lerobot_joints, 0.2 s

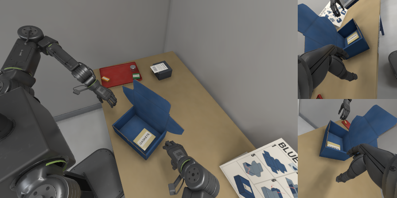R joints 88 90 -91 114 122 -61 -55, 402 -320 981, 2 7 -100, 35 93 7, 74, tips 13 -4 104, 18 83 106, 4 83 105, -11 83 102, -23 82 89. L joints 109 61 -121 141 71 -38 21, 353 105 948, 1 -1 -100, -42 91 -1, 57, tips 13 -4 105, 18 -73 106, 3 -75 105, -10 -76 102, -23 -75 92. Torso joints 705. Base. Camera 242 -348 1571, 40 42 -81, 75 -66 2
{"right_j1.pos": 87.8, "right_j2.pos": 90.3, "right_j3.pos": -90.6, "right_j4.pos": 113.9, "right_j5.pos": 122.2, "right_j6.pos": -61.0, "right_j7.pos": -55.4, "right_grip.pos": 91, "right_thumb_x.pos": 12.7, "right_thumb_y.pos": -3.6, "right_thumb_z.pos": 104.4, "right_index_x.pos": 17.9, "right_index_y.pos": 82.9, "right_index_z.pos": 105.6, "right_middle_x.pos": 3.7, "right_middle_y.pos": 82.6, "right_middle_z.pos": 105.1, "right_ring_x.pos": -10.7, "right_ring_y.pos": 82.9, "right_ring_z.pos": 102.2, "right_little_x.pos": -23.0, "right_little_y.pos": 81.8, "right_little_z.pos": 89.0, "left_j1.pos": 109.4, "left_j2.pos": 61.1, "left_j3.pos": -121.4, "left_j4.pos": 141.2, "left_j5.pos": 71.0, "left_j6.pos": -37.8, "left_j7.pos": 21.0, "left_grip.pos": 71, "left_thumb_x.pos": 12.9, "left_thumb_y.pos": -4.4, "left_thumb_z.pos": 105.0, "left_index_x.pos": 17.8, "left_index_y.pos": -73.2, "left_index_z.pos": 105.6, "left_middle_x.pos": 3.5, "left_middle_y.pos": -74.8, "left_middle_z.pos": 105.4, "left_ring_x.pos": -10.1, "left_ring_y.pos": -75.9, "left_ring_z.pos": 102.2, "left_little_x.pos": -22.9, "left_little_y.pos": -74.9, "left_little_z.pos": 91.7, "t1.pos": 705.1, "forward.pos": 0.0, "left.pos": 0.0, "turn_left.pos": 0.0}

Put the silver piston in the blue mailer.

{"right_j1.pos": 87.6, "right_j2.pos": 90.1, "right_j3.pos": -90.8, "right_j4.pos": 113.6, "right_j5.pos": 122.0, "right_j6.pos": -60.7, "right_j7.pos": -55.6, "right_grip.pos": 92, "right_thumb_x.pos": 12.6, "right_thumb_y.pos": -3.6, "right_thumb_z.pos": 104.4, "right_index_x.pos": 17.9, "right_index_y.pos": 82.9, "right_index_z.pos": 105.6, "right_middle_x.pos": 3.7, "right_middle_y.pos": 82.5, "right_middle_z.pos": 105.2, "right_ring_x.pos": -10.6, "right_ring_y.pos": 82.1, "right_ring_z.pos": 102.1, "right_little_x.pos": -23.6, "right_little_y.pos": 82.7, "right_little_z.pos": 88.4, "left_j1.pos": 109.2, "left_j2.pos": 65.5, "left_j3.pos": -122.2, "left_j4.pos": 133.8, "left_j5.pos": 68.2, "left_j6.pos": -39.5, "left_j7.pos": 28.0, "left_grip.pos": 55, "left_thumb_x.pos": 12.9, "left_thumb_y.pos": -9.9, "left_thumb_z.pos": 105.0, "left_index_x.pos": 17.7, "left_index_y.pos": -71.1, "left_index_z.pos": 105.6, "left_middle_x.pos": 3.5, "left_middle_y.pos": -72.8, "left_middle_z.pos": 105.4, "left_ring_x.pos": -10.2, "left_ring_y.pos": -75.8, "left_ring_z.pos": 102.2, "left_little_x.pos": -23.6, "left_little_y.pos": -76.6, "left_little_z.pos": 90.9, "t1.pos": 707.1, "forward.pos": -0.1, "left.pos": -0.2, "turn_left.pos": 0.0}
